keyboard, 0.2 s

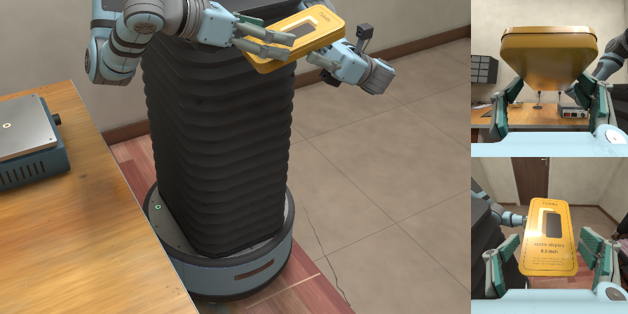R 61 383 796, 87 36 34, 38 -6 -92, 103. L 114 412 819, -78 -51 -37, -41 -4 91, 91. Camera 635, 0 64 77, 100 0 0

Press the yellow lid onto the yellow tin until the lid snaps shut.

R> d11 r3 w5 L> x19
